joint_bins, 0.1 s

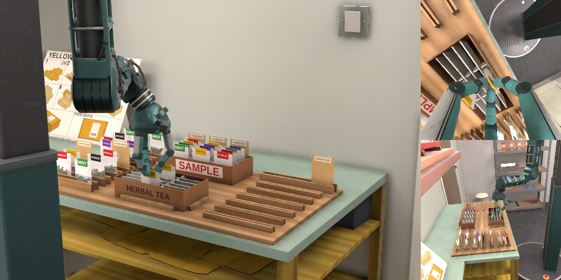R joints -48 -3 98 -40 -98 -94, 308 151 98, -5 -5 -100, -72 69 0, 13, tips 0 -15 153, 13 7 152, -13 8 153. Torso joints 830. Base. Camera -599 -1185 614, 61 75 -27, 77 -64 -1

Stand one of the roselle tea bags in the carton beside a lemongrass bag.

131 127 135 127 125 123 32 128 126 128 129 129 128 127 129 128 128 128 128 128
